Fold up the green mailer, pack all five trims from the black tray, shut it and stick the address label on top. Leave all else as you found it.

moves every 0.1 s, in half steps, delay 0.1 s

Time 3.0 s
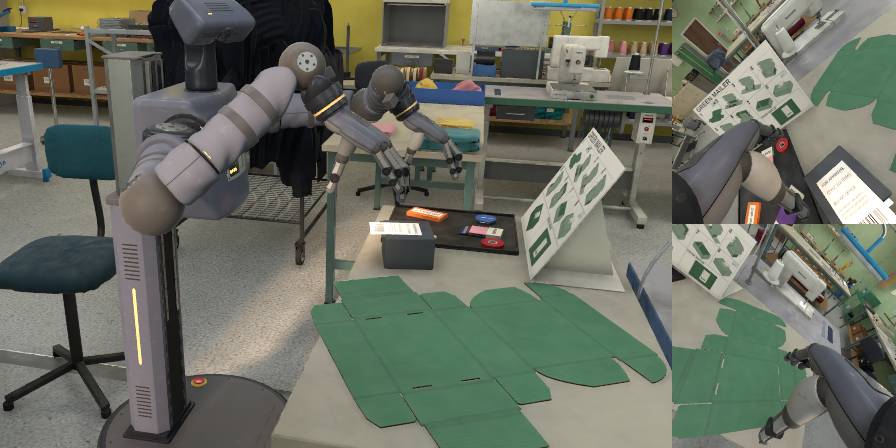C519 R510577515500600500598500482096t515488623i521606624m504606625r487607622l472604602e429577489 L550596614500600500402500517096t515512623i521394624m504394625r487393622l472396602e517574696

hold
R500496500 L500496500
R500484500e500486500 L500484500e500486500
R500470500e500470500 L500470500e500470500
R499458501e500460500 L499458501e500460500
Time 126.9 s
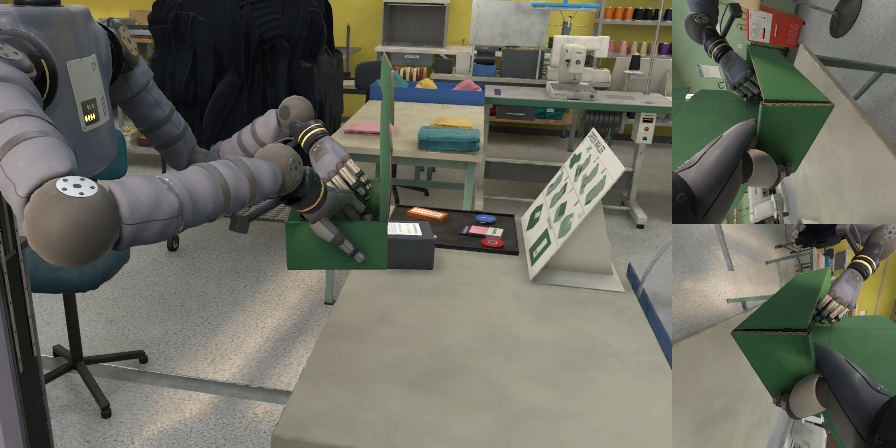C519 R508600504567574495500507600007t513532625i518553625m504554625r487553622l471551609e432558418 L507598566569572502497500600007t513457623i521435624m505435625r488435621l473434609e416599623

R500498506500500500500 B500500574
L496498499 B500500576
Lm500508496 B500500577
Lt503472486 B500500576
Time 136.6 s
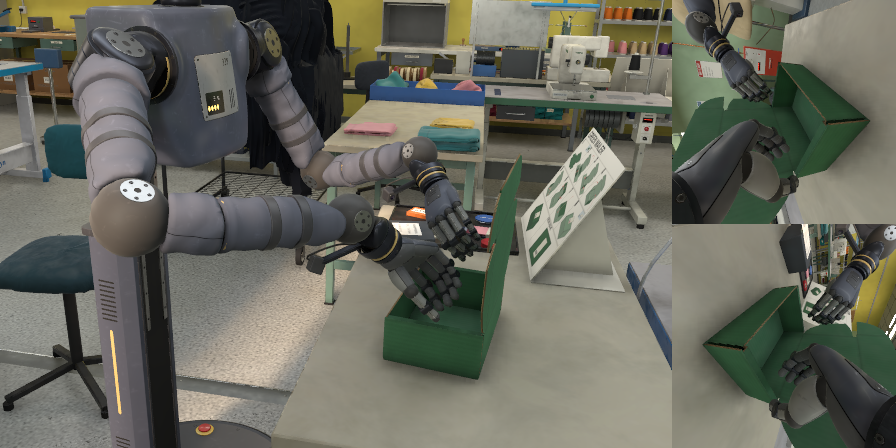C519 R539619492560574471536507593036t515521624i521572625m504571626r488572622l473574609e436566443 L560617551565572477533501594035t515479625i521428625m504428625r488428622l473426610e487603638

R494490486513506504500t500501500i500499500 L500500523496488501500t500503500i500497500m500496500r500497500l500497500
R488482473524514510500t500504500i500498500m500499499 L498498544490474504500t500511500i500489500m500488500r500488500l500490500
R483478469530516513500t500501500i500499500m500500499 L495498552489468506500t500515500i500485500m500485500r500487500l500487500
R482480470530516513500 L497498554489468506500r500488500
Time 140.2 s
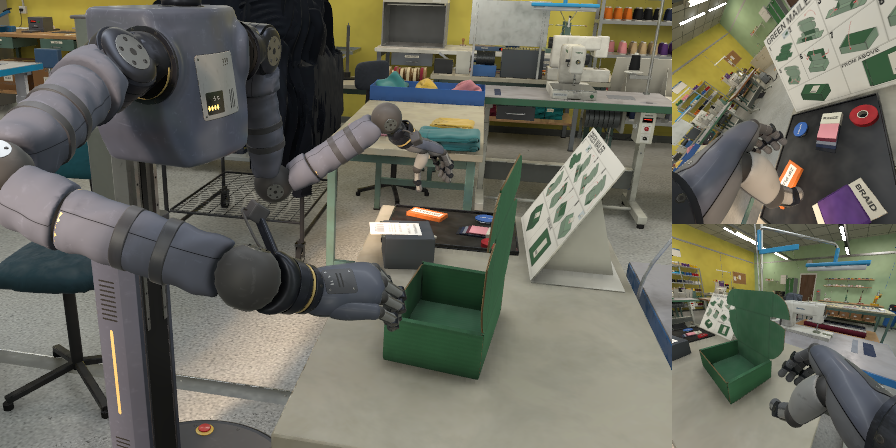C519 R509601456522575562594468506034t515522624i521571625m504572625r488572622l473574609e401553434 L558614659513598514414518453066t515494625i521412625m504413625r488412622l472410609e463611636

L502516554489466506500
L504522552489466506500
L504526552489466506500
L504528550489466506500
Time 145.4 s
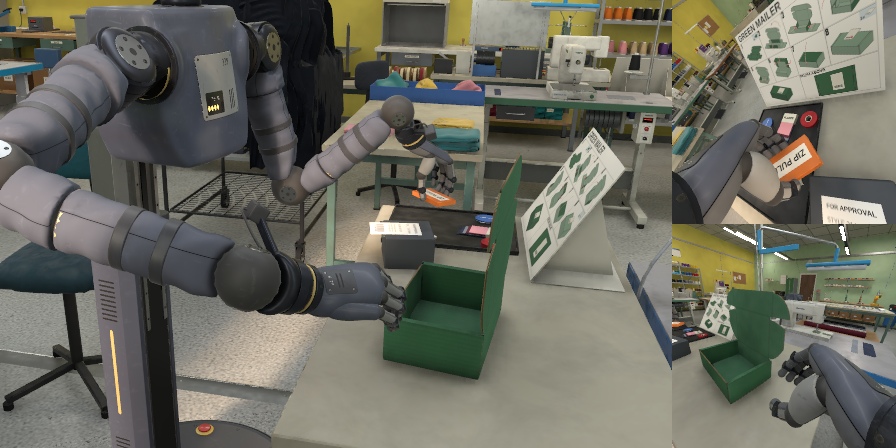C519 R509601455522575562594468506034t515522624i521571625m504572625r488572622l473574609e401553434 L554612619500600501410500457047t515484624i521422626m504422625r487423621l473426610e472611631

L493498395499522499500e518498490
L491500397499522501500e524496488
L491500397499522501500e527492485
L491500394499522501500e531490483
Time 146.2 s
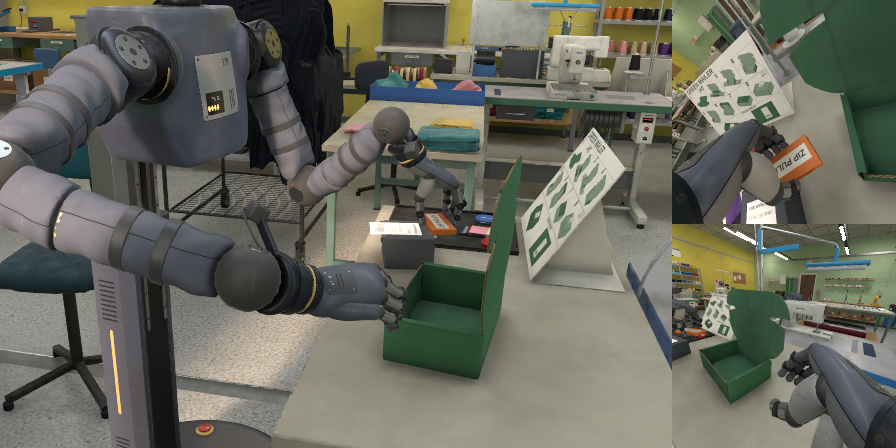C519 R509601455522575562594468506034t515522624i521571625m504572625r488572622l473574609e401553434 L550612572500600501400500491047t515484624i521422626m504422625r487423621l473426610e485607622

L491500397499522501500e554472478
L491498397497522500500t499478496m501507498r501502500e557468475
L491498397499522499500e555466468
L493498395500524500500e557460464
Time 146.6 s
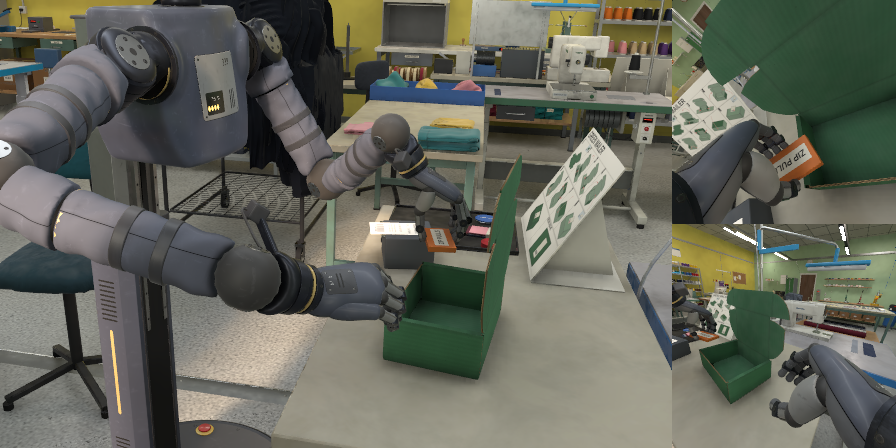C519 R509601455522575562594468506034t515522624i521571625m504572625r488572622l473574609e401553434 L548612552500600500400500505047t515484624i521422626m504422625r488422622l473426610e494602618

L493498395499524501500e547462454
L491498397499522501500e526470441
L491502397497522500500e511478434
L492518404497520500500e499486439
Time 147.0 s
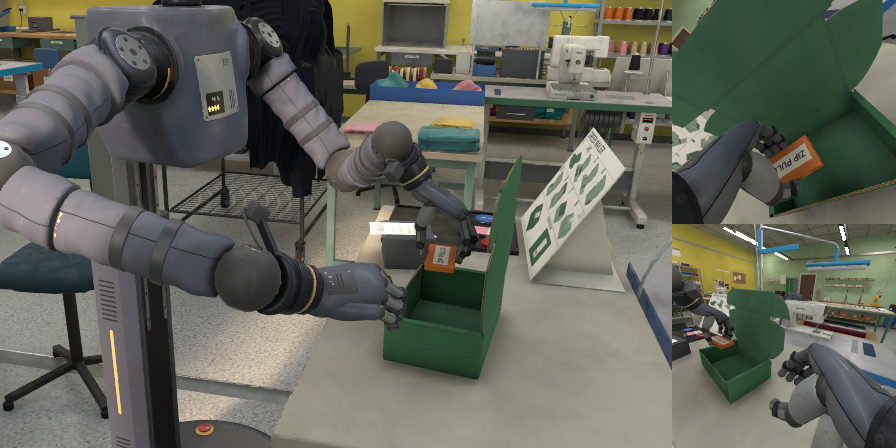C519 R509601455522575562594468506034t515522624i521571625m504572625r488572622l473574609e401553434 L546612526500600501403500525047t514484624i521423626m504422625r488422622l473426610e504593603

L492540418497518500500e492494449
L495570449497512500500e483508477
L499592482e477518500
L501598499
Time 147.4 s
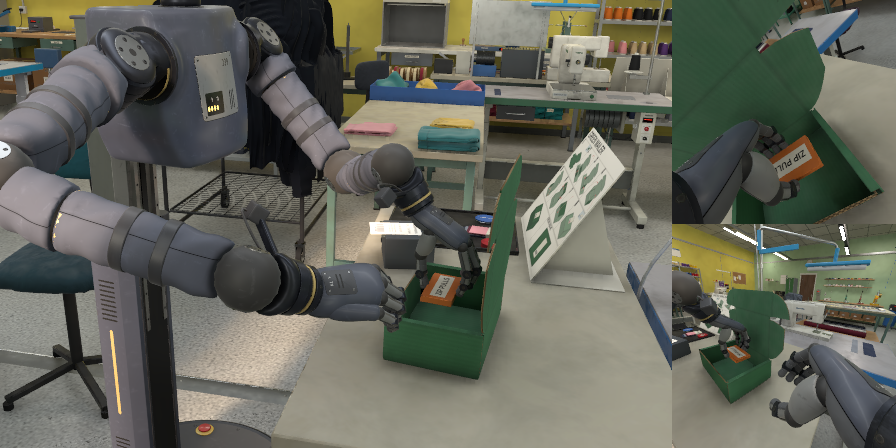C519 R509601455522575562594468506034t515522624i521571625m504572625r488572622l473574609e401553434 L544621511500600501406500535047t514484624i521423626m504422625r488422622l473426610e502593596

L500590503
L500566503t502478496r500503500
L501540501t501483497i500510498m500506498r500502500
L500520500t500494500i500503500m500502500r500501500
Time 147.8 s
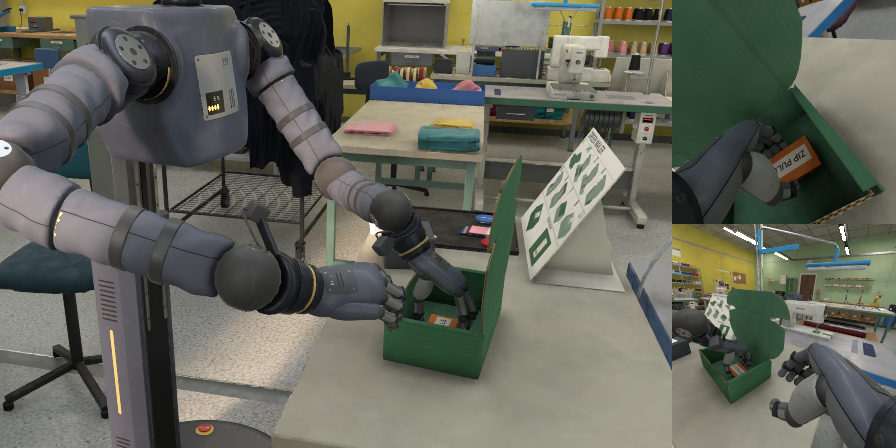C519 R509601456522575562594468506034t515522624i521571625m504572625r488572622l473574609e401553434 L545639511500600500406500535047t514484624i521423626m504422625r488422622l473426610e497597597

L499508501t499501500i500499500m500499500r500499500l500499500
Lt500502500i500498500m500498500r500497500l500497500
Lt500503500i500496500m500496500r500496500l500496500
Lt500504500i500496500m500495500r500495500l500495500
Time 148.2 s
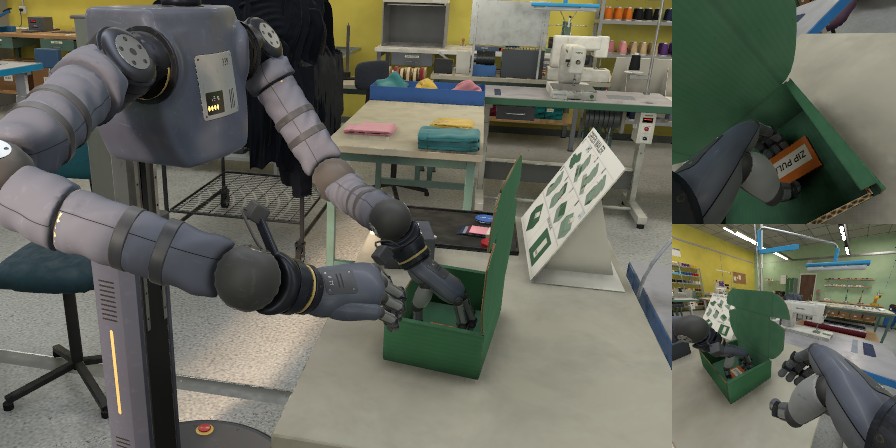C519 R509601455522575562594468506034t515522624i521571625m504572625r488572622l473574609e401553434 L544642511500600500406500535050t514486625i521421626m504421625r488421622l473425610e496597597

Lt500505500i500495500m500495500r500495500l500491500
Ll500491500
L500498500t501502500
L500476500
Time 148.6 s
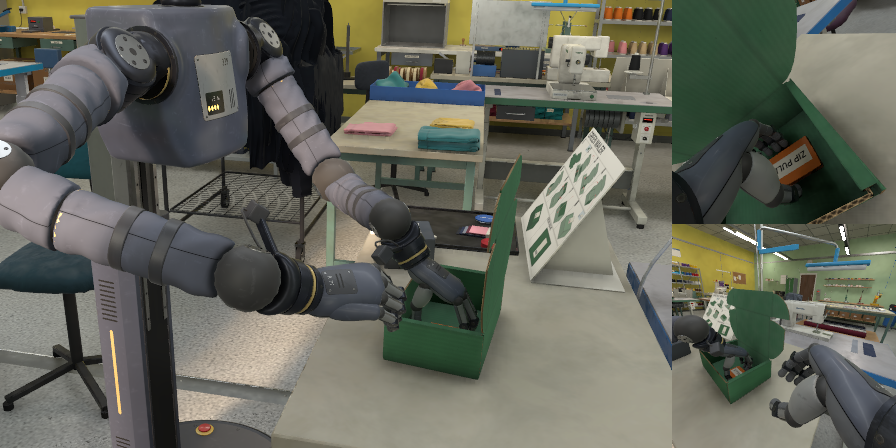C519 R509601455522575562594468506034t515522624i521571625m504572625r488572622l473574609e401553434 L544642511500600500406500535061t514491625i521416626m504415625r488415622l473414610e496597597

L500448500
L501422501
L500404503t500502500i500497500m500497500r500497500l500497499e528478495
L500402511501498501500t500507500i500493500m500493500r500493500l500495498
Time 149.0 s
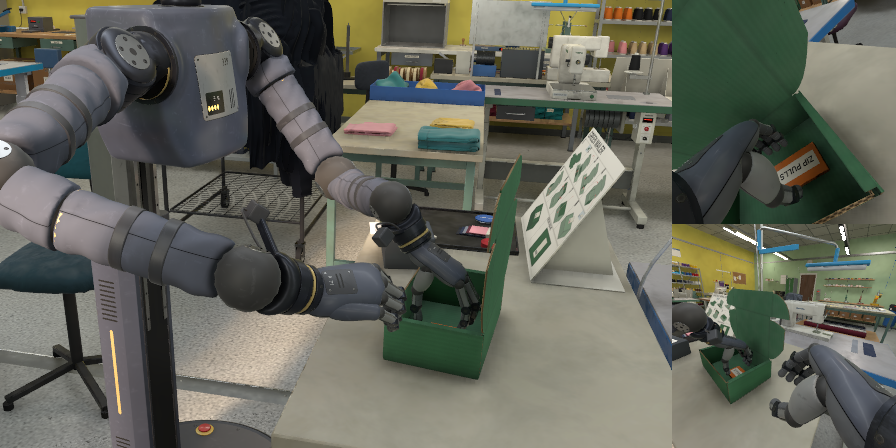C519 R509601455522575562594468506034t515522624i521571625m504572625r488572622l473574609e401553434 L545632511500600499406500535061t515492625i521415626m504415625r488415622l473413610e498596597

L501410527501496501500
L501440558500490500500l500498499
L502474588500486500500l500499500
L503496603501484501500
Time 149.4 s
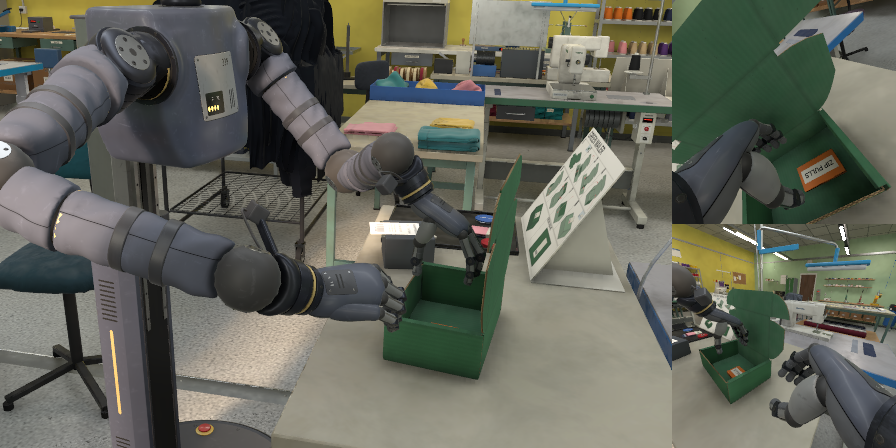C519 R509601455522575562594468506034t515522624i521571625m504572625r488572622l473574609e401553434 L545613517500600499405501531074t515498625i521409626m504409625r488408622l473409608e503593600

L503502606501482501500e495516578
L503502606501482501500l500499500
L502502605501482501500
L502504605501482501500l500499500
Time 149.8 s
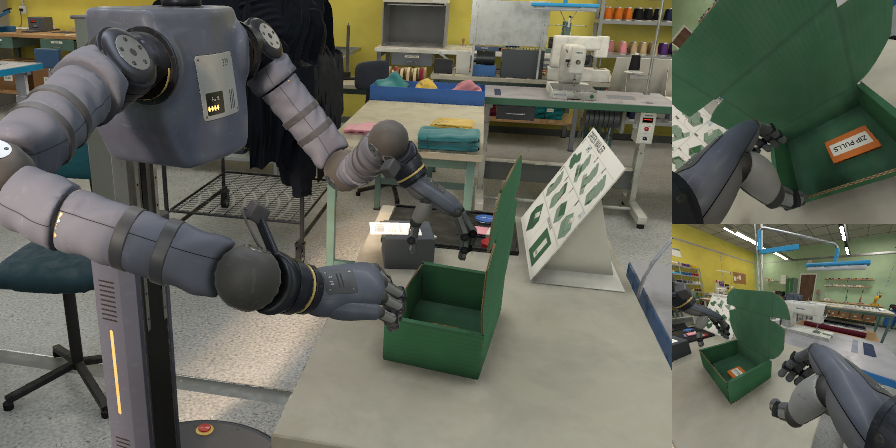C519 R509601456522575562594468506034t515522624i521571625m504572625r488572622l473574609e401553434 L546612540500600499402500519075t515499625i521409626m504408625r488408622l473408608e502597617

L503504606500482500500
L503502606501484499500
L503502603503484500500e479492582
L503502603501482501500e478488580
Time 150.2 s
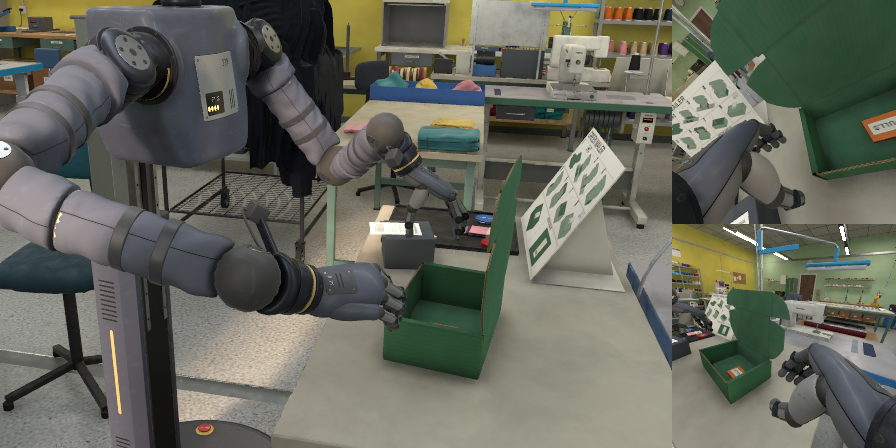C519 R509601455522575562594468506034t515522624i521571625m504572625r488572622l473574609e401553434 L546613564501600499400501506075t515499625i521409626m504408625r488408622l473407608e497599635

L503502603501482501500e471486579
L502502602501482501500e468482579
L503500603500482500500
L503500603500484500500
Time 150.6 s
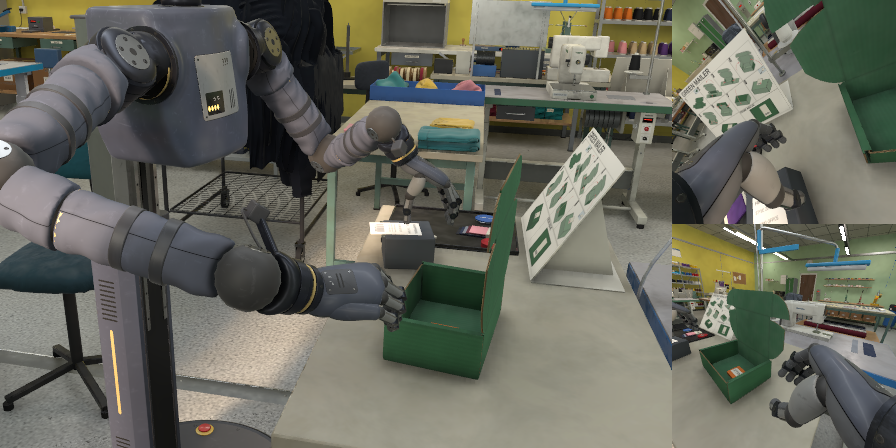C519 R509601455522575562594468506034t515522624i521571625m504572625r488572622l473574609e401553434 L547613587500600500400500492075t515499625i521409626m504408625r488408622l473407608e491595653

L503500603500484500500
L503500603500482500500
L503502603503482500500
L502506602503482500500
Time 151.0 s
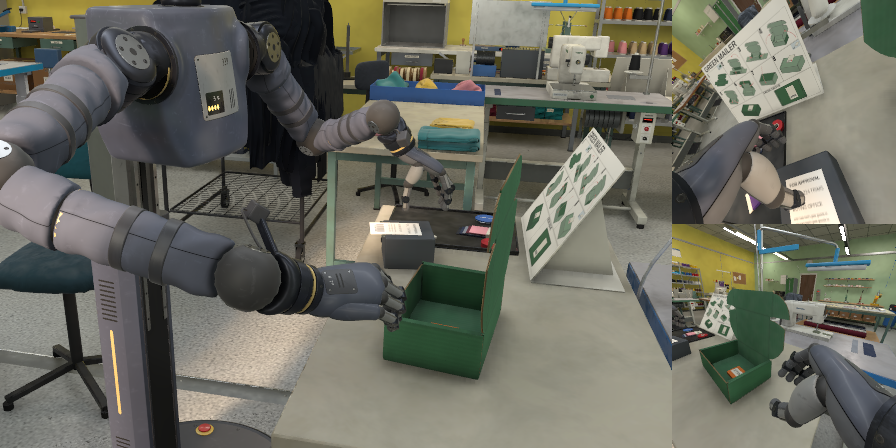C519 R509601456522575562594468506034t515522624i521571625m504572625r488572622l473574609e401553434 L548613610500600499402500479075t515499625i521409626m504408625r488408622l473407608e481589670

L502514602500482500500
L500526598500482500500
L499538593500482500500e447474535
L499544582501484499500
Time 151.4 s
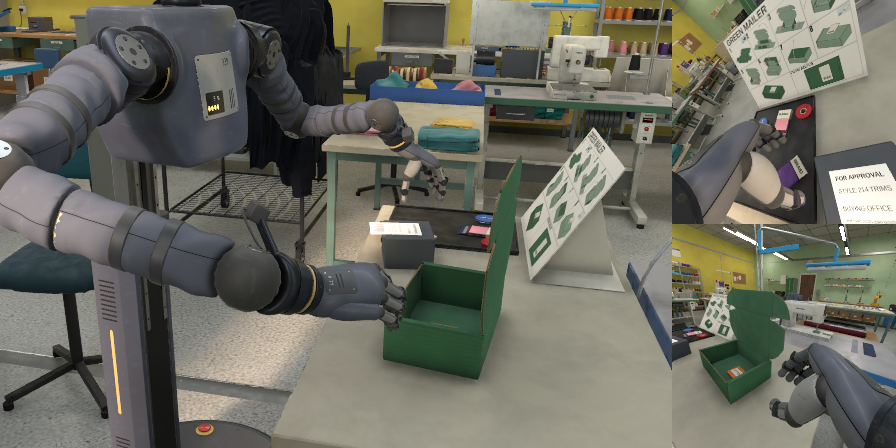C519 R509601456522575562594468506034t515522624i521571625m504572625r488572622l473574609e401553434 L549616632500600499406500466075t515499625i521409626m504408625r488408622l473407608e470581682

L499540568503486500500
L498526541
L500510514
hold
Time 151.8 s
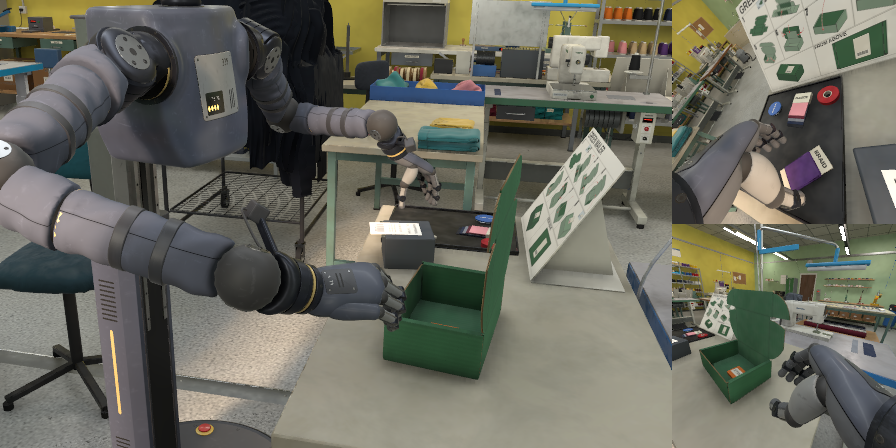C519 R509601456522575562594468506034t515522624i521571625m504572625r488572622l473574609e401553434 L548624647500600500410500457075t515499625i521409626m504408625r488408622l473407608e461579685

hold
L500526500
L500554500
L500562503
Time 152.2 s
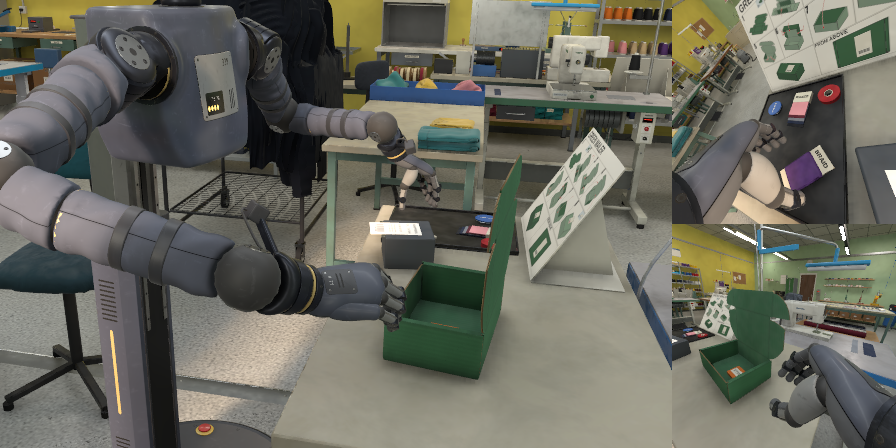C519 R509601455522575562594468506034t515522624i521571625m504572625r488572622l473574609e401553434 L549627647500600500410500457075t515499625i521409626m504408625r488408622l473407608e461580685

L500556503t500497500i500503500m500504500r500503500l500504501
L500548500t500496500i500504500m500505500r500504500l500505501
L499538499i500504500m500505500r500504500l500505501e497510491
L499520499499498499500t500496500i500504500m500504500r500504500
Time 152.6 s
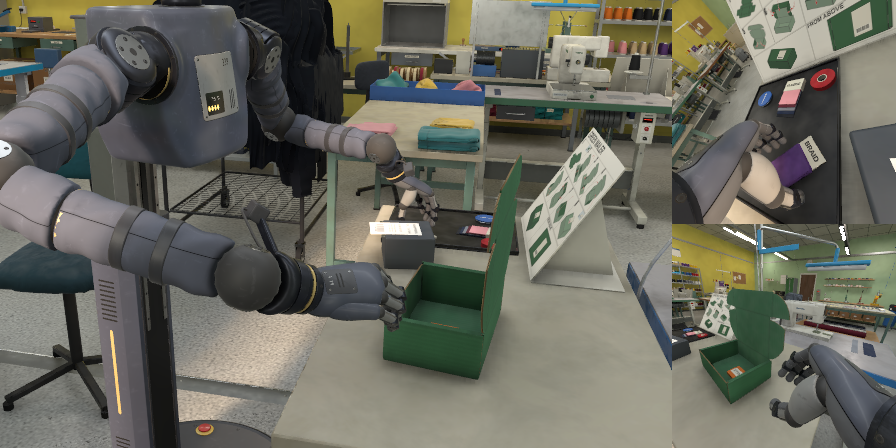C519 R509601456522575562594468506034t515522624i521571625m504572625r488572622l473574609e401553434 L549639647499600500410500457071t515497625i521411626m504411625r488410622l473412610e459584681

L500506500t500496500l499498499
L500500500500500500500t500499500i500501500m500501500
Lt500493500i500504500m500503500r500506500l499501499
Lt501486499i500508499m500505499r500506500l499502499
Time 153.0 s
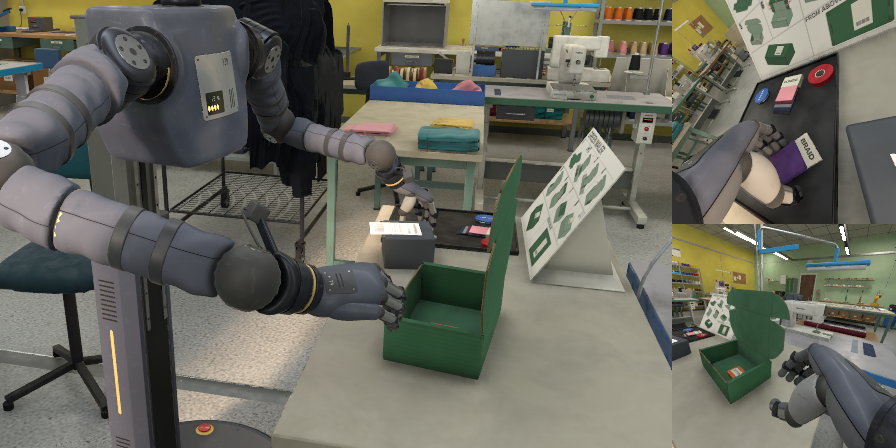C519 R509601455522575562594468506034t515522624i521571625m504572625r488572622l473574609e401553434 L549642647500600500410500457063t515493625i521414626m504415625r488414622l474416611e459585681

Lt501478498i500512499m500507499r500506500
Lt501479497i500512499m500508499r500506500l499504498
Lt501481497i500513499m500509500r500503499l499505499
L500492500t500481496i500514498m500509499r500503499
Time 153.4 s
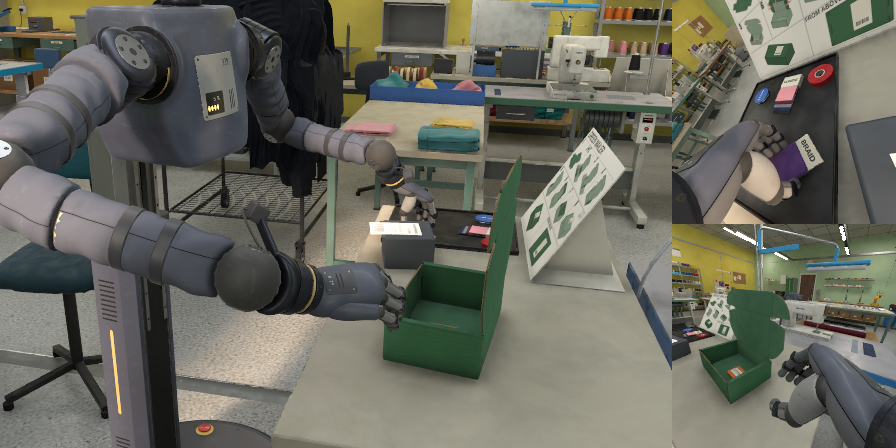C519 R509601456522575562594468506034t515522624i521571625m504572625r488572622l473574609e401553434 L549642647500600500410500457048t516483624i521420625m504420625r488420622l473421610e459585681

L500482500t500480496r500503499l500503500
L500464503
L499452501
L499464499
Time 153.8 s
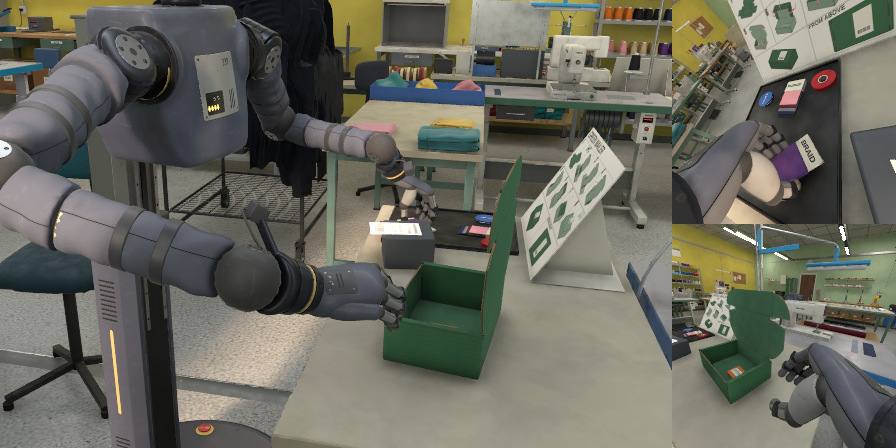C519 R509601456522575562594468506034t515522624i521571625m504572625r488572622l473574609e401553434 L549636647500600500410500457048t516484624i521421625m504421625r488421621l473425609e459583682

hold
hold
hold
hold
L502472487500504500500
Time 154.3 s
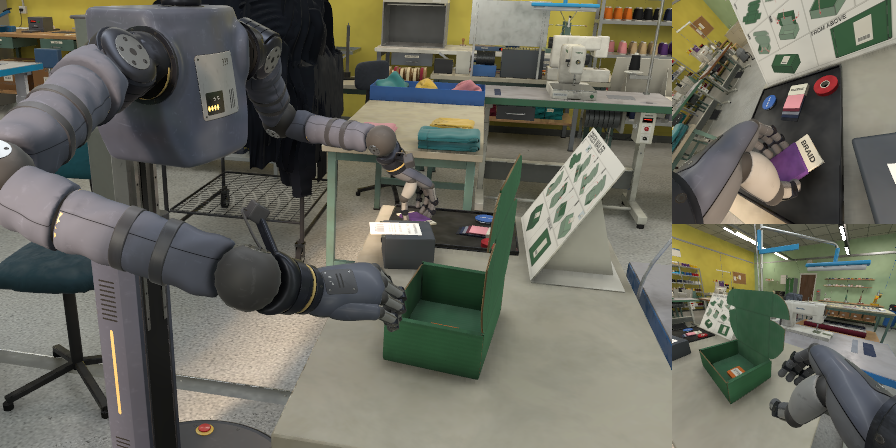C519 R509601456522575562594468506034t515522624i521571625m504572625r488572622l473574609e401553434 L549633647500600500410500457048t516484624i521421625m504421625r488421621l473425609e460582683

L500442472500510500500
L500424458500514500500e531474514
L501420446500516500500
L501434429500518500500
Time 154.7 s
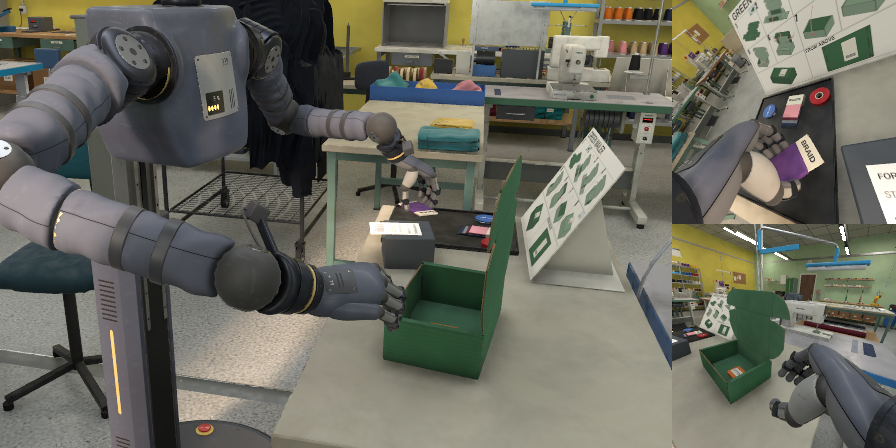C519 R509601456522575562594468506034t515522624i521571625m504572625r488572622l473574609e401553434 L549620640500600500407500464048t516484624i521421625m504421625r488421621l473425609e466578685

L498456412500518500500
L498478404500518500500
L498492398499518501500
L497498397499516501500
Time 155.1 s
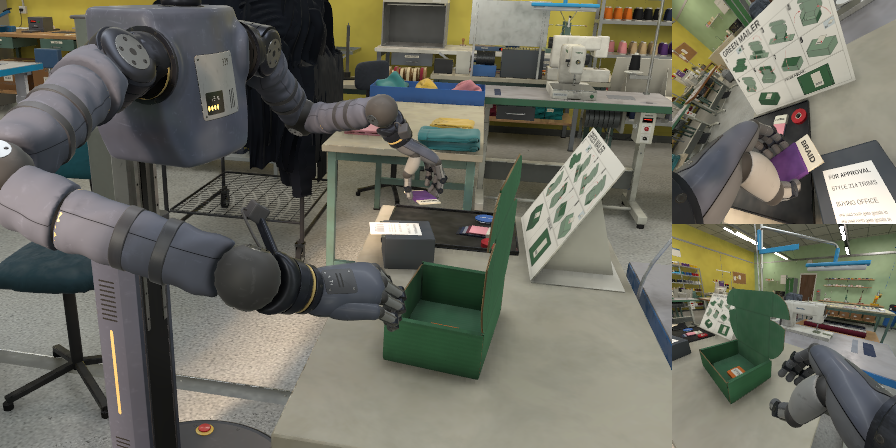C519 R509601456522575562594468506034t515522624i521571625m504572625r488572622l473574609e401553434 L548612623500600501403501476048t516484624i521421625m504421625r488421621l473425609e475581680

L497500397500516500500
L497500397500516500500
L497500397497516500500
L497498397497516500500
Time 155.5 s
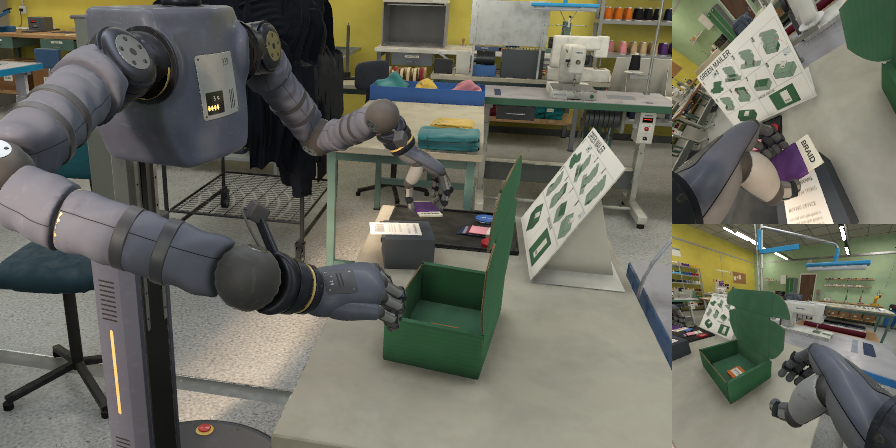C519 R509601456522575562594468506034t515522624i521571625m504572625r488572622l473574609e401553434 L547612600500600501401500488048t516484624i521421625m504421625r488421621l473425609e486590664

L498498398500516500500
L498500398500516500500
L498500395499516501500e535510421
L497498397500518500500e533506423
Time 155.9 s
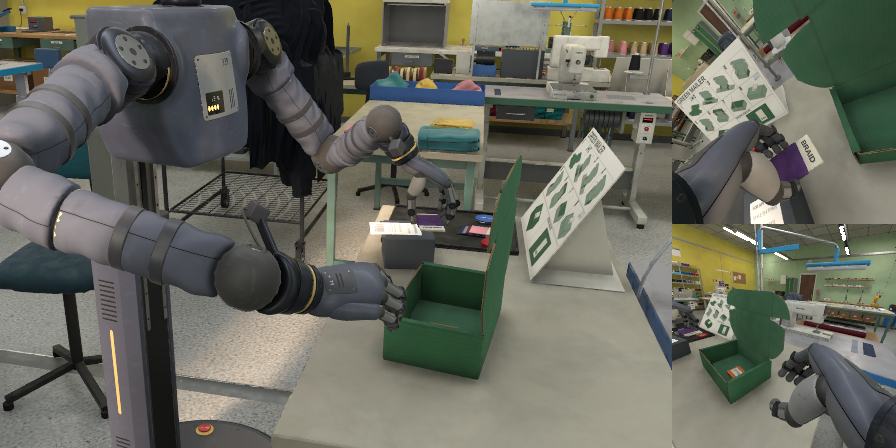C519 R509601455522575562594468506034t515522624i521571625m504572625r488572622l473574609e401553434 L547612577500600500400500500048t516484624i521421625m504421625r488421621l473425609e494596646

L498498398499516499500e528504422
L497500397497516500500
L495498398499516499500
L497498400499516499500
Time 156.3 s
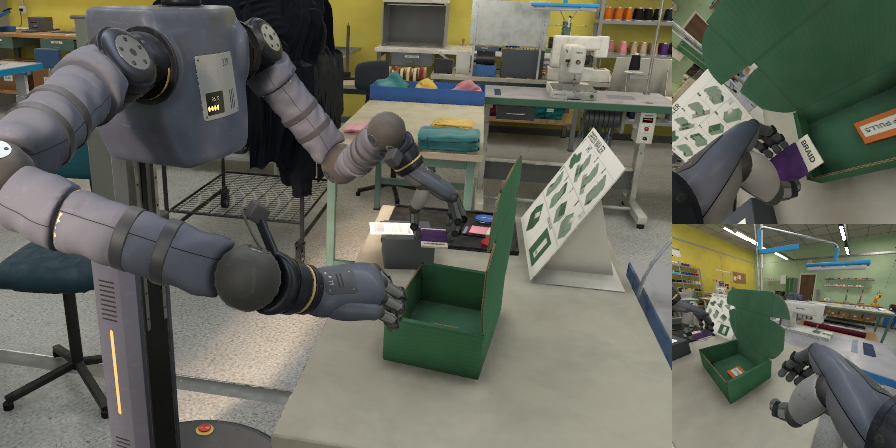C519 R509601455522575562594468506034t515522624i521571625m504572625r488572622l473574609e401553434 L546612554500600500401500513048t516484624i521422625m504421625r488421621l473425609e501597628

L497498397500516500500
L497500397500516500500
L498500398497516500500
L498508401497516500500e508480431
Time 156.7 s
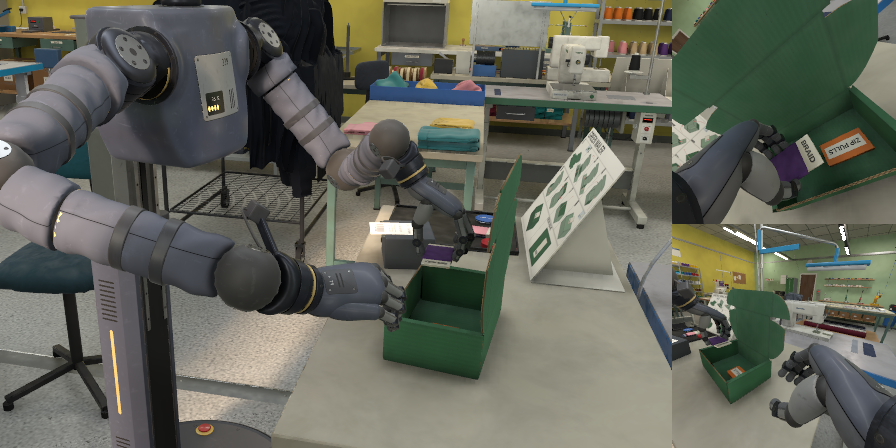C519 R509601455522575562594468506034t515522624i521571625m504572625r488572622l473574609e401553434 L545612531500600501403500525048t516484624i521422625m504421625r488421621l473425609e504595610

L498524409499514499500e502482439
L499556439499510499500
L499584470
L499594493
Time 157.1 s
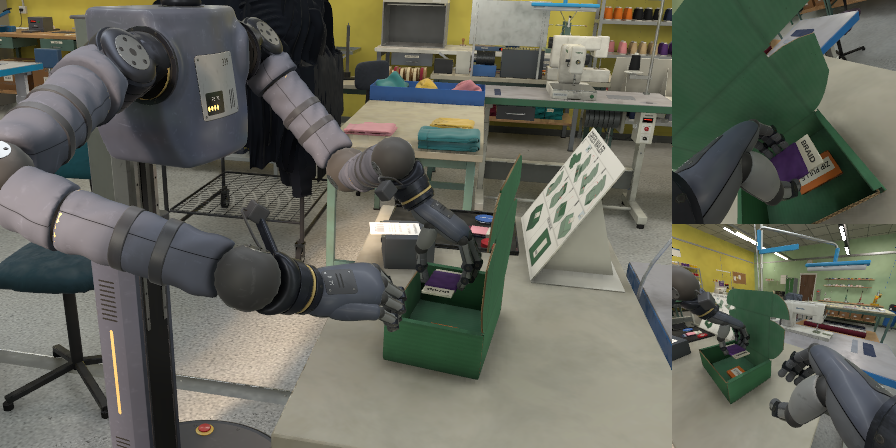C519 R509601455522575562594468506034t515522624i521571625m504572625r488572622l473574609e401553434 L545618512500600501406500535048t516484624i521422625m504421625r488421621l473425609e503592597

L499586501
L500564503
L500540503t500484497i499509499m500506498r500501500
L500518503500500500500t500495500i500503500m500502500
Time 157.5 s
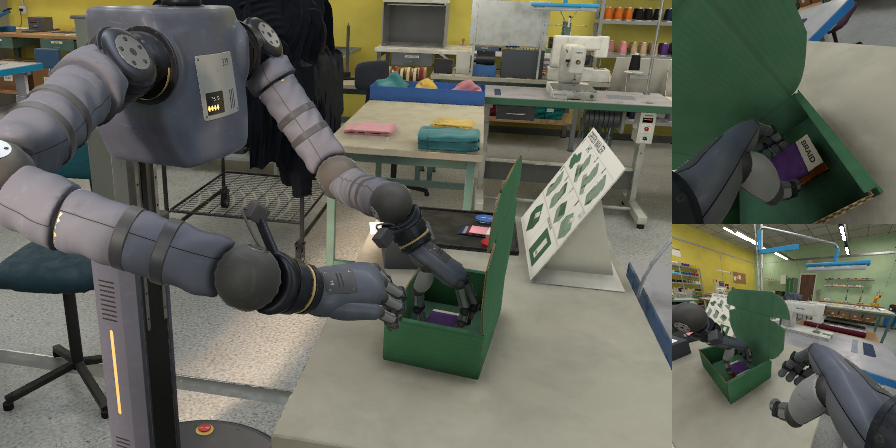C519 R509601456522575562594468506034t515522624i521571625m504572625r488572622l473574609e401553434 L544636511500600500406500535048t516484624i521422625m504421625r488421621l473425609e498596597

L500508503t500501500i500499500m500499500r500499500l500499500
Lt500502500i500498500m500498500r500498500l500497500
Lt500503500i500496500m500496500r500496500l500496500
Lt500504500i500496500m500495500r500495500l500495500
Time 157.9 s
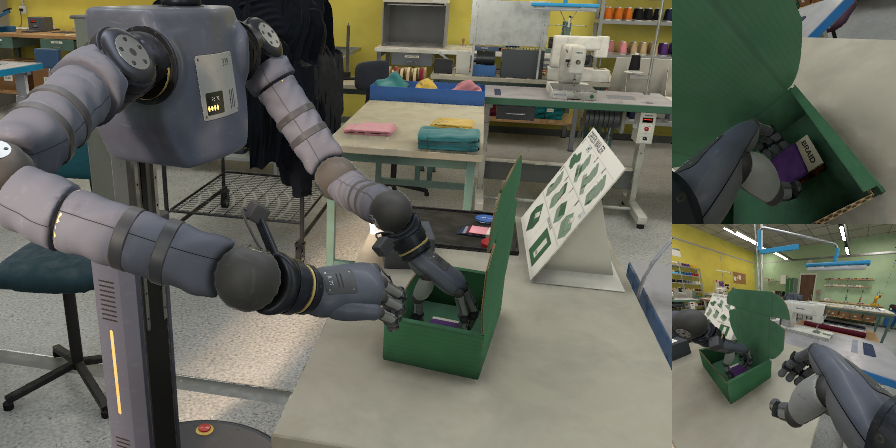C519 R509601455522575562594468506034t515522624i521571625m504572625r488572622l473574609e401553434 L545638511500600500406500535051t515486625i521420625m504420625r488421621l473424610e498596597

Lt500506500i500495500r500495500l501493500
Lt500504500i500497500
Ll500496500
Ll499497500
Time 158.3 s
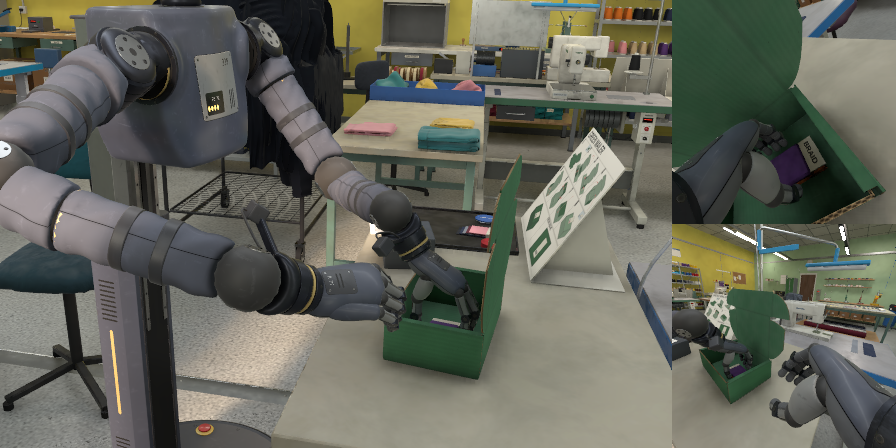C519 R509601455522575562594468506034t515522624i521571625m504572625r488572622l473574609e401553434 L545638511500600500406500535062t515492625i521415625m504415625r488415621l473416610e498596597

Ll499497500
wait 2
L500468500
L500434500e520484500
L500410500e527478496
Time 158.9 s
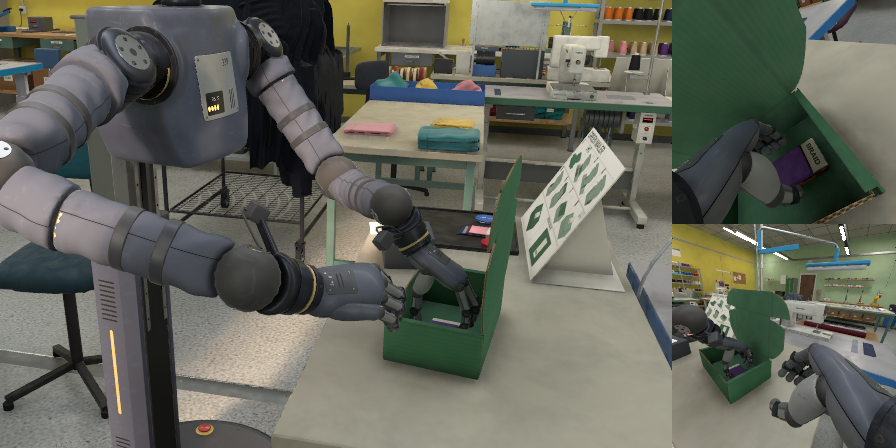C519 R509601455522575562594468506034t515522624i521571625m504572625r488572622l473574609e401553434 L545633511500600500406500535062t515492625i521415625m504415625r488415621l472412610e498596597

L501402507500498500500t500504500i500496500m500495500r500495500l500496499e527476493
L510416533500490500500t500508500i500491500m500491500r500491500l500492497
L521440564500480500500i500492500m500492500
L529470587500472500500
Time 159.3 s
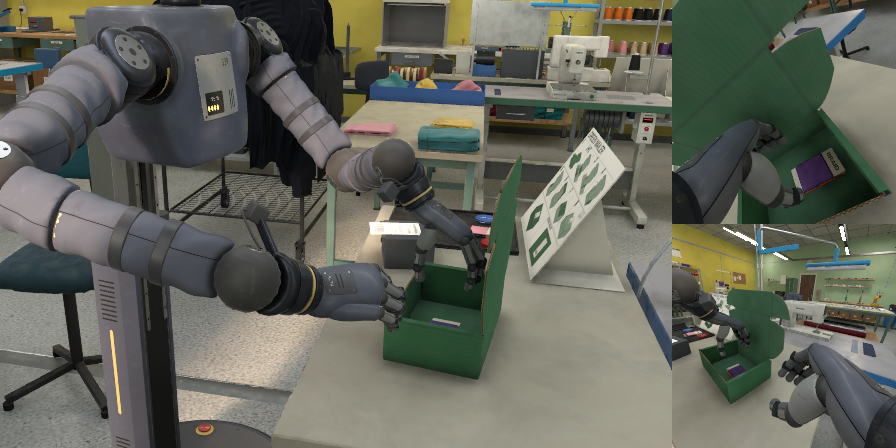C519 R509601455522575562594468506034t515522624i521571625m504572625r488572622l473574609e401553434 L546615516501600500405501530073t515497625i521409625m504409625r488408621l473408608e504592598

L533492599497468500500
L534502604497466500500l499497499
L534502604499466499500e499510562
L533502602500466500500e498506561
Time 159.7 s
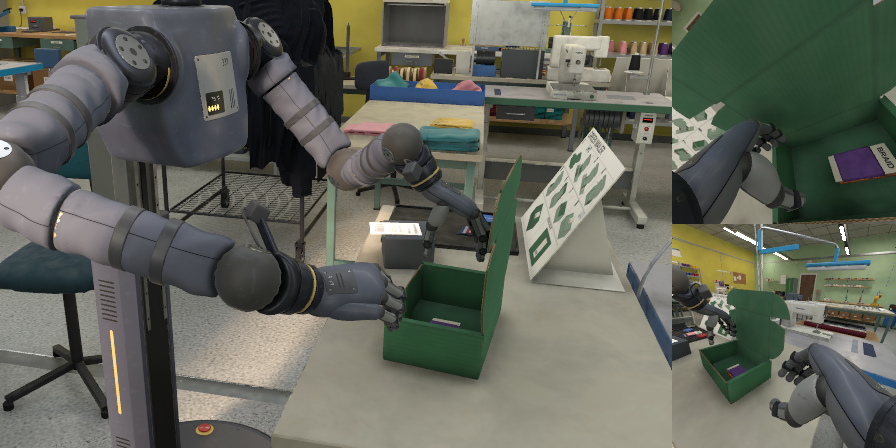C519 R509601456522575562594468506034t515522624i521571625m504572625r488572622l473574609e401553434 L553612537501600497400501506079t515500625i521406625m504406625r488406621l473407608e504595610

L534500604500466500500e495504558
L533500602499468499500
L533502602499468499500
L533502602499466499500
